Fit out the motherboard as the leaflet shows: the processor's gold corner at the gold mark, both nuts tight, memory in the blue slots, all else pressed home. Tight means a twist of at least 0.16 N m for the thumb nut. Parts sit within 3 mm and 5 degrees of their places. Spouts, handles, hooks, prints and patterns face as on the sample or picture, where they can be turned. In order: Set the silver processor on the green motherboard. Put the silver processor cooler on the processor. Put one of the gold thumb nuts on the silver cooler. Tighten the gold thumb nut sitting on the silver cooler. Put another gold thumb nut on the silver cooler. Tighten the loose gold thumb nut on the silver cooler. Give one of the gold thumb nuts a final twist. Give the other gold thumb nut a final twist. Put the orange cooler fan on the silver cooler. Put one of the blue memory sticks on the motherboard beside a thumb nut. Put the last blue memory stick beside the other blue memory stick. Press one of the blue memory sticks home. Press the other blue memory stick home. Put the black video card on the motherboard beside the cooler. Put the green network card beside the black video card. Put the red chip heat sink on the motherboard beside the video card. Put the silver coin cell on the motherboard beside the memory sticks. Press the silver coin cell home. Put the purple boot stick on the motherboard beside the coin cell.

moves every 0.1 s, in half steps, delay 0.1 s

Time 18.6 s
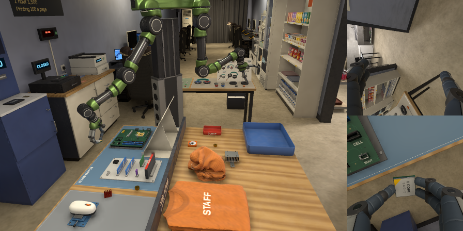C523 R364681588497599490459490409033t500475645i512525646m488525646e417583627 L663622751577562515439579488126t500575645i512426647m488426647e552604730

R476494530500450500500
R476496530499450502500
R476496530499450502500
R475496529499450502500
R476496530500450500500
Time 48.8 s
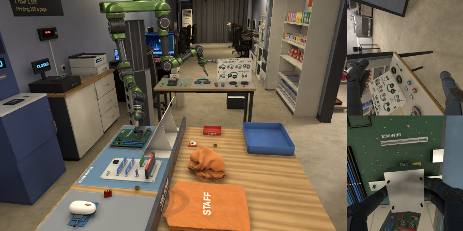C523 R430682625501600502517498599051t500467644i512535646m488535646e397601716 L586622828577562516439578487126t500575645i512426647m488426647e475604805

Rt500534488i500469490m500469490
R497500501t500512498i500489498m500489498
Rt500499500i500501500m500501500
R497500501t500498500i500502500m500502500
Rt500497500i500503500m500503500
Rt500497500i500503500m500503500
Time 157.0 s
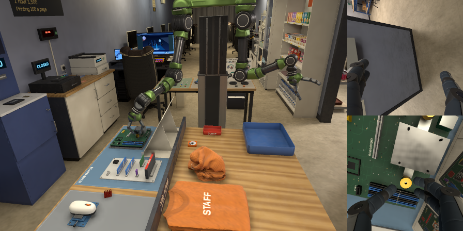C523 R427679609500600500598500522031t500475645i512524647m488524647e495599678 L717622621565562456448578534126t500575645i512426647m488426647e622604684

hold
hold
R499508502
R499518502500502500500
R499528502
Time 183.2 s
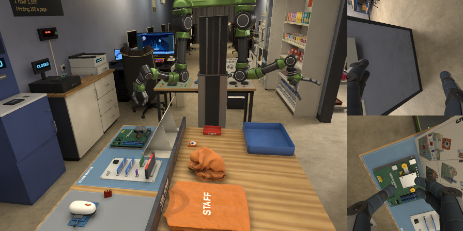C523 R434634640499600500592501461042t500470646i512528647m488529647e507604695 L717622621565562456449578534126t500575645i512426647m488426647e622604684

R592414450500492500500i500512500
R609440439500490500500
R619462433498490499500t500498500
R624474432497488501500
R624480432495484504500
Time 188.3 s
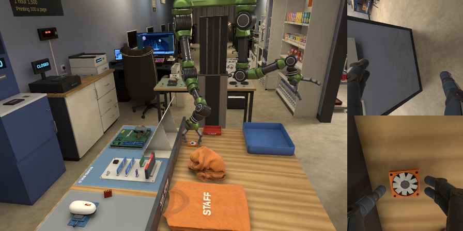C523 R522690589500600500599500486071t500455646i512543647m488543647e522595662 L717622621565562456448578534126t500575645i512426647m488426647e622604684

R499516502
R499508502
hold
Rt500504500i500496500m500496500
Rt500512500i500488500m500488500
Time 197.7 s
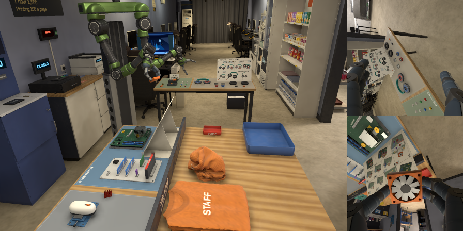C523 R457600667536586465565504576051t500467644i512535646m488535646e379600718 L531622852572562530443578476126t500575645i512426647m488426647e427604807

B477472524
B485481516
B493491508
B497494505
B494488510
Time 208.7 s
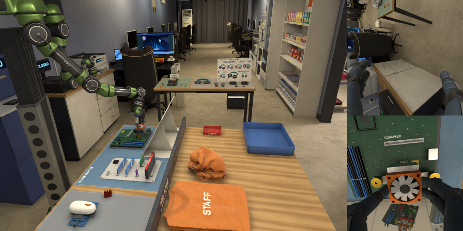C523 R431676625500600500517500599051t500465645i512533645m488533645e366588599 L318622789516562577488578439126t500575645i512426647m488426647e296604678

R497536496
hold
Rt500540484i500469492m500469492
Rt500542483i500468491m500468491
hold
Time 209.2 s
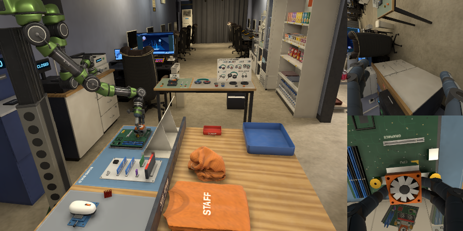C523 R430677625501600500517500599051t500465644i512533645m488533645e368586600 L317622789516562577488578439126t500575645i512426647m488426647e296604678

Rt500543482
R497526496
R497516496
R497508496t500523494i500483497m500483497
R497502496t500499500i500499500m500499500
R497498496t500499500i500501500m500501500
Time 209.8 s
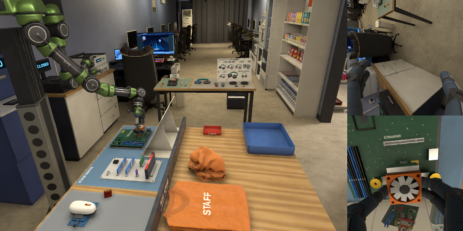C523 R430676625501600500517500599051t500465644i512533645m488533645e367587599 L317622789516562577488578439126t500575645i512426647m488426647e296604678

Rt500498500i500502500m500502500
R497496496t500498500i500503500m500503500
R496494498t500495501i500506501m500506501
R496488498t500495501i500506501m500506501
R496478498t500497501
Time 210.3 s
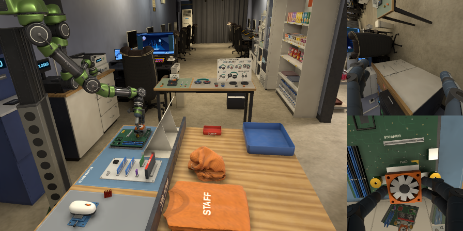C523 R431676625500600500517500599059t500461644i512536645m488536645e366588599 L318622789516562577488578439126t500575645i512426647m488426647e296605678

R496460491501502498500t500510501i500490501m500490501
R495440479501508498500t500512501i500488501m500488501
R493442455502520496500t500512500i500488500m500488500
R488464427503532495500t500512500i500488500m500488500
R483490406507540492500t500512500i500487500m500487500
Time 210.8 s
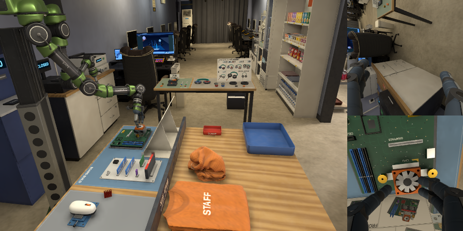C523 R430668623501600501520499598045t500468646i512530647m488530647e361592595 L318622789516562577488578439126t500575645i512426647m488426647e296604678

R480504395509544489500t500503500i500499500m500499500
R482510392509546487500t500512496i500490497m500490497
R480510391508548486500t500504500i500496500m500496500
R480512391508548486500t500510497i500491498m500491498
R481512394507548488500t500523489i500481493m500481493
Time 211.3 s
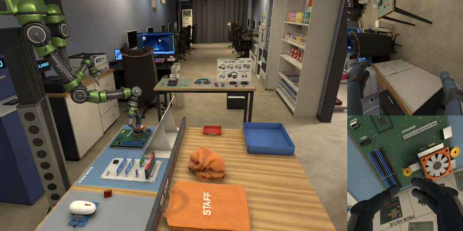C523 R427668603509599505548492587018t500483644i512518646m488518646e351598583 L318622789516562577488578439126t500575645i512426647m488426647e296604678

R481512394508548490500t500503499i500497499m500497499
R483510395507548492500t500491505i500506503m500506503
R483510395506548494500t500486507
R482510396506550494500i500506502
R482510396505550496500
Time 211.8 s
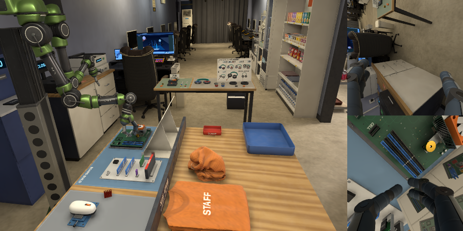C523 R424670582518598505573483566014t500484645i512515646m488515646e343602574 L318622789516562577488578439126t500575645i512426647m488426647e296604678

R482512396506550497500m500501500
R484510397506550497500
R484510397506548497500
R482510396505548496500
R482512396505548496500
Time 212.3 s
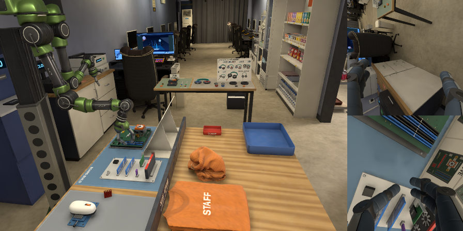C523 R421672561522598503591479536018t500482646i512517646m488517647e339603569 L318622789516562577488578439126t500575645i512426647m488426647e296604678

R482512396504550493500
R482512396505550491500
R482512396505548491500
R481516398507548492500
R485520416504540493500
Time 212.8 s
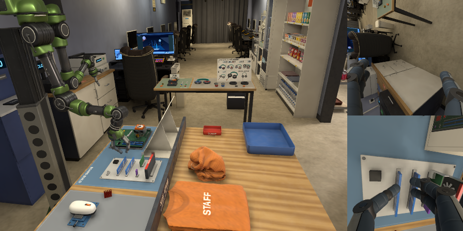C523 R418675540526596498596474502018t500482646i512517646m488517647e338603565 L318622789516562577488578439126t500575645i512426647m488426647e296604678

R490528444502526496500
R493526471
R498518487
R497508496500502500500
hold
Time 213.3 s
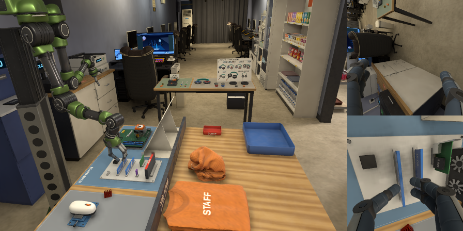C523 R416680528528596495595471485018t500482646i512517646m488517647e340602562 L318622789516562577488578439126t500575645i512426647m488426647e296604678

hold
hold
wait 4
R499506502
R499514502
R499524502
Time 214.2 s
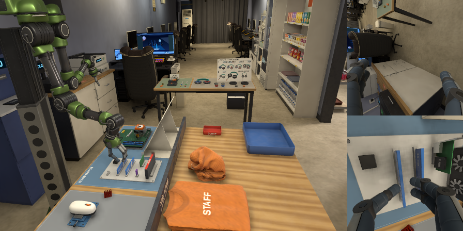C523 R416681528528596495595472484018t500482646i512517646m488517647e340602562 L318622789516562577488578439126t500575645i512426647m488426647e296604678

R497530501
R497532501
R497526501
R498516499
hold
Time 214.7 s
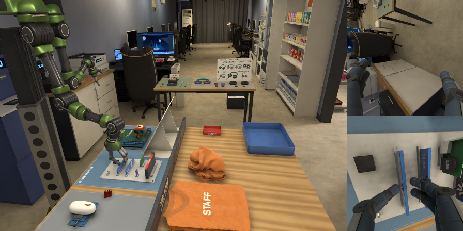C523 R416686529528596495595472484018t500482646i512517646m488517647e341602561 L318622789516562577488578439126t500575645i512426647m488426647e296604678

hold
Rt500504500i500496500m500496500
Rt500505500i500495500m500495500
Rt500505500m500495500
Rt500505500i500495500m500495500
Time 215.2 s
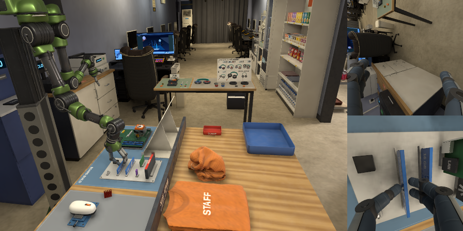C523 R416687529528596495595472484011t500486646i512514647m488514647e342602561 L318622789516562577488578439126t500575645i512426647m488426647e296604678

Rt500505500i500495500m500495500
Rt500505500i500495500m500495500
Rt500502499i500499499m500499499
Rt500518490i500487493m500486493
Rt500532478i500475486m500474485
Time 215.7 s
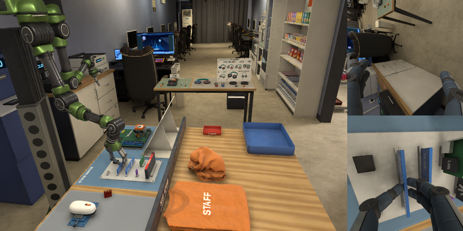C523 R416687529528596495595472484004t500489646i512510647m488510647e342602561 L318622789516562577488578439126t500575645i512426647m488426647e296604678

Rt500540467i500467479m500466478
R500498500t500538469
Rt500536471i500467479
hold
Rt500536472
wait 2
R500486500
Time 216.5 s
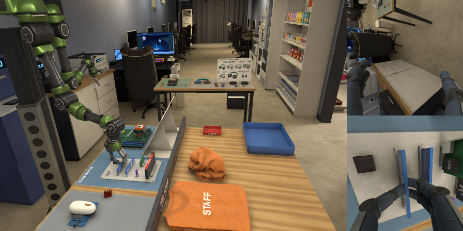C523 R416687529528596495595472484000t500493643i512509646m488509646e342602561 L318622789516562577488578439126t500575645i512426647m488426647e296604678

R499472502500498500500
R499464518500488500500
R500464537500476500500
R501474556500464500500
R503482565499454502500
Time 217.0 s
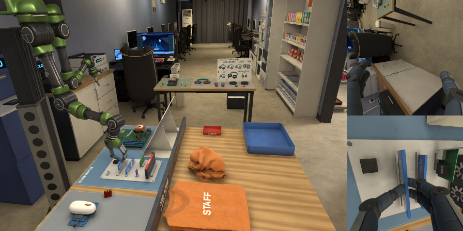C523 R416682532528596498596472492000t500493643i512509646m488509646e340602562 L318622789516562577488578439126t500575645i512426647m488426647e296604678

R503490573499450502500
R502494574500448500500
R502496574500450500500
R503494573500448500500
R505494574500448500500
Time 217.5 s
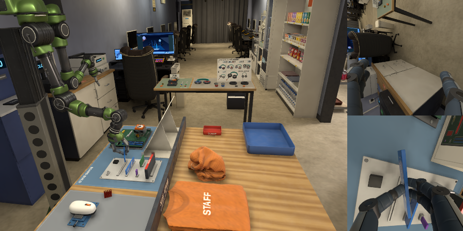C523 R417680547527596506593472524000t500493643i512509646m488509646e337603566 L318622789516562577488578439126t500575645i512426647m488426647e296604678

R505494574500448500500
R504496575502448501500
R504494575500450500500
R504494575500450500500t500535473i500466478m500466477
R505494574500450500500
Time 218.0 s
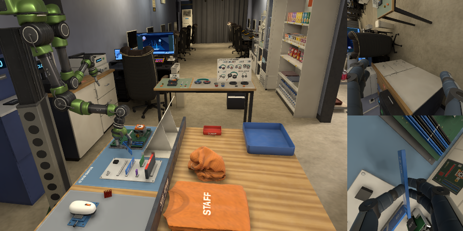C523 R419679562522596515578473556000t500493643i512509646m488509646e335603569 L318622789516562577488578439126t500575645i512426647m488426647e296604678

R505494574502448501500
R505494574502448501500
R505496574500448500500
R505496574500448500500
R505496574500448500500
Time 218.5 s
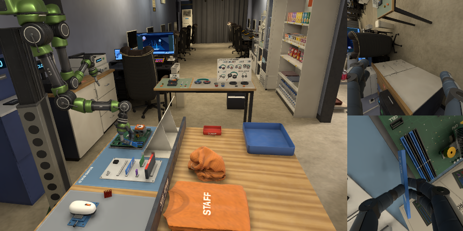C523 R420678578515596522554473580000t500493643i512509646m488509646e336603571 L318622789516562577488578439126t500575645i512426647m488426647e296604678

R504494575500450500500
R504496575502450501500
R504500571502452501500
R503512552502462501500
R500524532501476498500
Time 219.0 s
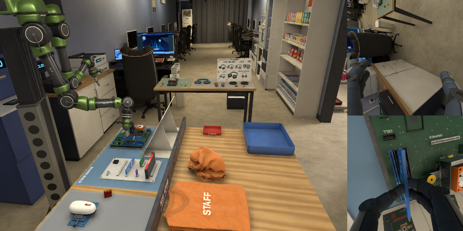C523 R421678593506596526523473594000t500493643i512509646m488509646e339603574 L318622789516562577488578439126t500575645i512426647m488426647e296604678

R499522513
hold
hold
hold
hold
hold
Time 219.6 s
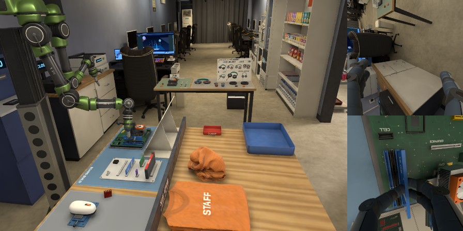C523 R421681596505596527516473595000t500493643i512509646m488509646e340602575 L318622789516562577488578439126t500575645i512426647m488426647e296604678

R499504497502500501500t500535474m500466477
R499512497
R499516497
R499520497502500501500
R498524499
R499528502
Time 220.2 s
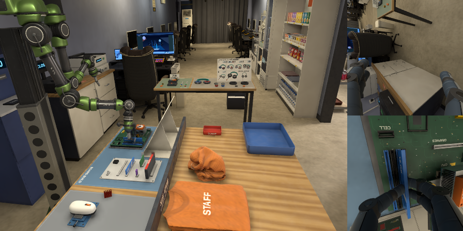C523 R421684595504596527516472595000t500493643i512509646m488509646e341602576 L318622789516562577488578439126t500575645i512426647m488426647e296604678

R498528504
R498534504
R498534504t500536471i500467480m500467480
hold
hold
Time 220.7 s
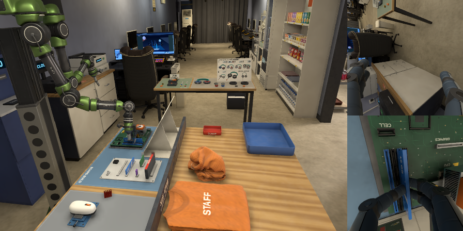C523 R421686595505596528516472595000t500495641i512510646m488510646e343601576 L317622789516562577488579439126t500575645i512426647m488426647e296604678

Rt500532476m500465479
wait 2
R498528508
R500530509
R500532509
hold
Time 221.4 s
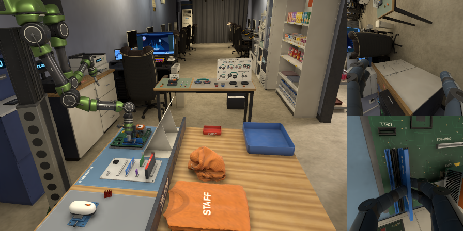C523 R421686595505596528516471595000t500497639i512511646m488511646e343602576 L317622789516562577488579439126t500575645i512426647m488426647e296604678

hold
hold
R498520508
R499510506t500524485i500472486m500472486
R498504504t500509496i500490496m500490496
R498500504t500499500i500501500m500501500
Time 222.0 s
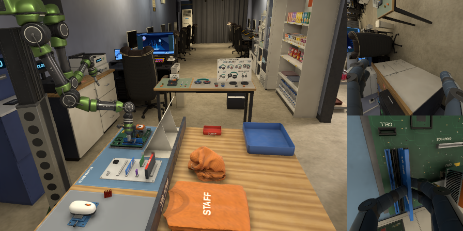C523 R421686595504596528516471594000t500497639i512512647m488512647e342602576 L317622789516562577488579439126t500575645i512426647m488426647e296604678

R498500504
hold
R498498504
R498496504
R498484504
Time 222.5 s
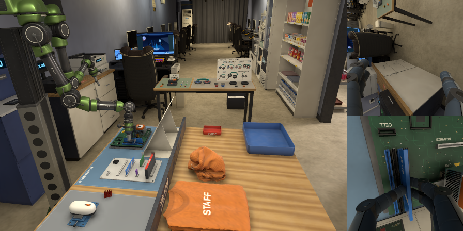C523 R421686595504596528516472595003t500494640i512513647m488513647e342602576 L318622789516562577488578439126t500575645i512426647m488426647e296605678

R498472504t500500499i500502499m500502499
R493460508500510500500m500502500
R488456514501524498500i500502500
R480460519504536497500t500502498
R479470522504544497500t500499501i500502500m500502500
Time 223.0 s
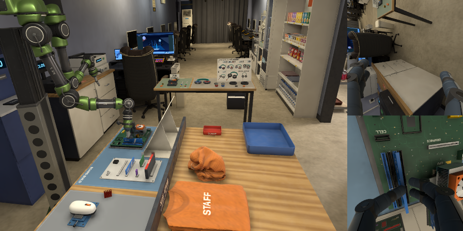C523 R420680597506596528523472593005t500493639i512515646m488515647e340602575 L318622789516562577488578439126t500575645i512426647m488426647e296604678

R478476524504548497500t500494504i500502500
R477478526503550499500t500491506
R477478526504550497500t500492505
R475480525504550497500t500494503
R475480525504550497500
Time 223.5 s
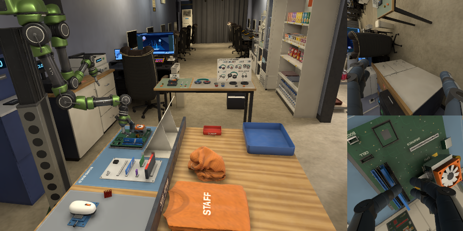C523 R416675602517595526552469580015t500485645i512517646m488517647e335603575 L318622789516562577488578439126t500575645i512426647m488426647e296604678

R475480525504550497500
R475480525504550497500
R475480525503550499500
R481482522503542499500
R484486516503532499500
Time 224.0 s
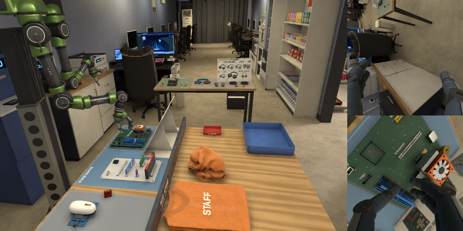C523 R412671607527594519575467557017t500483645i512517646m488517647e330604574 L318622789516562577488578439126t500575645i512426647m488426647e296604678

R490492510503520499500
R494496503
R496498500500504500500
hold
hold
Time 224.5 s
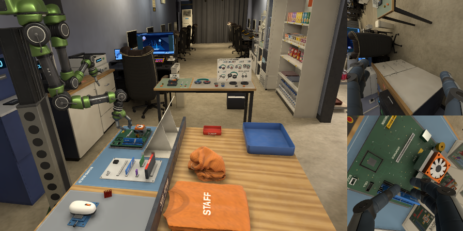C523 R410670609529594517581466547017t500483645i512517646m488517647e329604574 L318622789516562577488578439126t500575645i512426647m488426647e296604678

hold
B502497497
B507489486
B515478471
B522466457
B528457447
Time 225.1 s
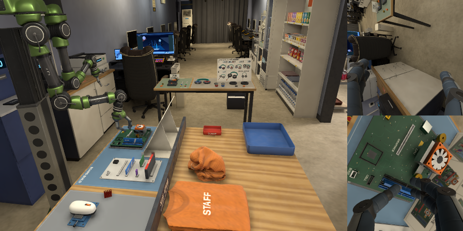C523 R412669601531594515583466544017t500483645i512517646m488517647e331604569 L327623786519562576486578439126t500575645i512426647m488426647e302604674

B531450439
B533447435
B532447435
B530452439
B525459447
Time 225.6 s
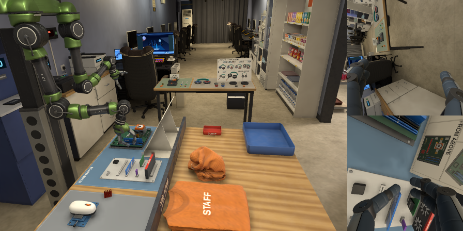C523 R428670550532594509591466524017t500483645i512517646m488517647e339604538 L385622748535562570472578445126t500575645i512426647m488426647e334604647

B520468459
B513479473
B506491487
hold
hold
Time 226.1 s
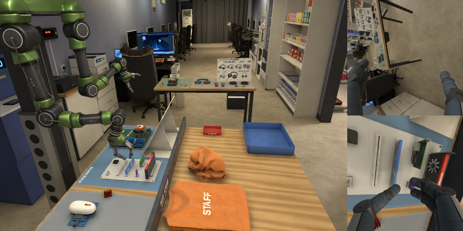C523 R428670519534594505593466512017t500483645i512517646m488517647e339604519 L413622721544562565465579449126t500575645i512426647m488426647e350604628

R500498504
hold
hold
hold
hold
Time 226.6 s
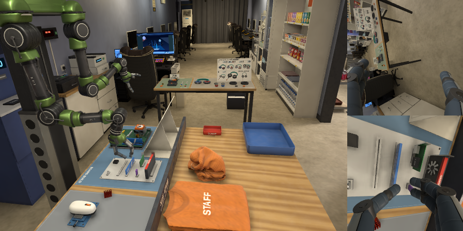C523 R429670521534594504593466512017t500483645i512517646m488517647e340604520 L413622723544562565465578448126t500575645i512426647m488426647e350604628

hold
hold
hold
hold
hold
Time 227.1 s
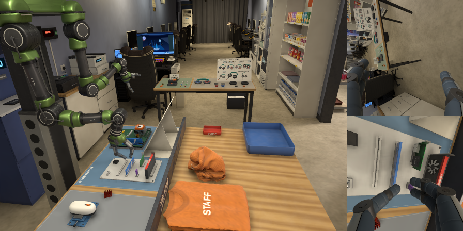C523 R428670521534594504593466512017t500483645i512517646m488517647e340604519 L413622723544562565465578448126t500575645i512426647m488426647e350604628

hold
R498510504500508500500
R496520511501518503500
R496536523502532505500
R498546529501540507500
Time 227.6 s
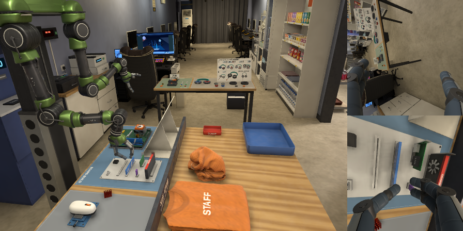C523 R429671521533594503594466509017t500483645i512517646m488517647e340604520 L413622722544562565465578449126t500575645i512426647m488426647e350604628

R499546527501540507500
R499538522502534505500
R498524512
hold
R497504501500504500500
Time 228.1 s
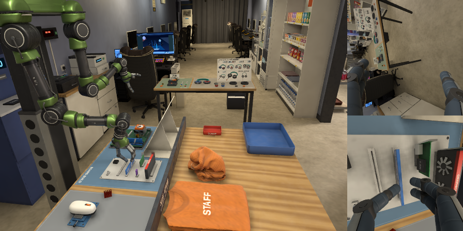C523 R429679526529596496595471486017t500483645i512517646m488517647e344603520 L413622723544562565465578449126t500575645i512426647m488426647e350604628

hold
hold
hold
R497506501
R497514501501500503500
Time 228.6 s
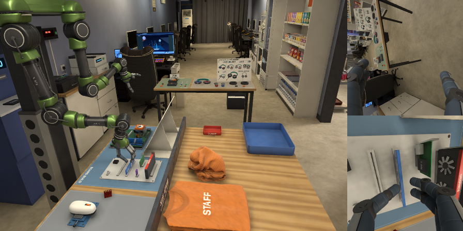C523 R428680526529596495594471484017t500483645i512517646m488517647e345603520 L413622723544562565465578449126t500575645i512426647m488426647e350604628

R497524501
R499530502
R497530501
R498526499
R498516499
